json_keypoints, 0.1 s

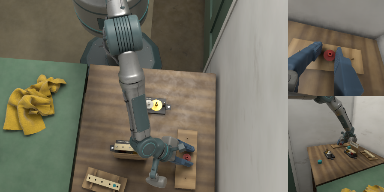R 784 184 33, 28 66 -70, 93 -38 1, 40. Base. Camera 925 -16 1315, -32 6 -94, 18 98 0
{"arm": {"points": [751.2, 104.4, 117.0, 756.5, 194.9, 32.9, 812.2, 172.3, 33.6]}, "base": [0.0, 0.0, 0.000]}

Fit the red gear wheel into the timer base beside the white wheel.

{"arm": {"points": [750.3, 104.6, 116.6, 762.5, 192.3, 32.6, 804.3, 175.3, 33.0]}, "base": [0.2, -0.2, 0.000]}
